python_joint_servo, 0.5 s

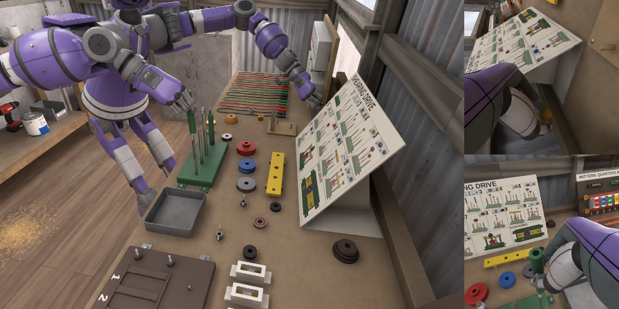R joints 118 72 -76 120 -101 55 -108, 523 -182 242, 8 57 -82, 99 -14 0, 6, tips 15 31 125, 16 59 124, 6 45 62, -10 43 56. L joints 135 54 -133 84 42 -6 -1, 693 324 102, 70 35 -62, -44 90 2, 7, tips 15 -31 124, 15 -61 125, 7 -45 63, -10 -43 56. Torso joints 404. Base. Camera 970 -607 529, -49 66 -58, 81 59 0
right.servo_j([2.059, 1.259, -1.329, 2.091, -1.756, 0.967, -1.885])
right.gripper.move(0.006)
right.move_thumb(0.015, 0.031, 0.125)
right.move_index(0.016, 0.059, 0.124)
right.move_middle(0.006, 0.045, 0.062)
right.move_ring(-0.010, 0.043, 0.056)
left.servo_j([2.352, 0.935, -2.316, 1.469, 0.741, -0.100, -0.017])
left.gripper.move(0.007)
left.move_thumb(0.015, -0.031, 0.124)
left.move_index(0.015, -0.061, 0.125)
left.move_middle(0.007, -0.045, 0.063)
left.move_ring(-0.010, -0.043, 0.056)
torso.move(0.404)
base.move(0.000, 0.000, 0.000)

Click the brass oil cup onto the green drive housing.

right.servo_j([2.060, 1.259, -1.329, 2.091, -1.757, 0.968, -1.884])
right.gripper.move(0.000)
right.move_thumb(0.016, 0.041, 0.121)
right.move_index(0.017, 0.050, 0.121)
left.servo_j([2.532, 0.997, -2.370, 1.574, 1.008, -0.193, -0.054])
left.gripper.move(0.000)
left.move_thumb(0.016, -0.042, 0.121)
left.move_index(0.017, -0.050, 0.122)
